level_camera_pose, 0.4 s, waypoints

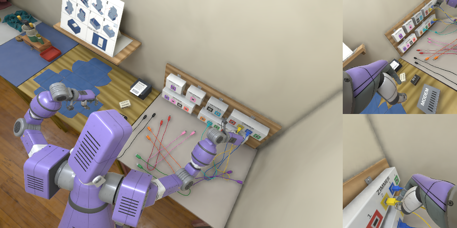R 496 1021 496, 43 62 66, 84 0 -55, 0, tips 15 38 124, 16 54 125, 6 44 65, -10 41 57. L -350 988 607, 1 100 0, -77 1 -64, 15, tips 15 -25 124, 15 -68 125, 6 -43 75, -10 -40 67. Base. Camera 1251, 9 86 50, 99 -10 0
R624755374543562566584500445000t500500500i500500500m500500500r500500500 L413747402501600500423501436015t500500500i500500500m500500500r500500500 B500500500

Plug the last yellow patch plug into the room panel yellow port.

R625755376543562566584500445000t503526488i506473486m500501498r499501499 L413747402501600500423500436016t500501500i501500500
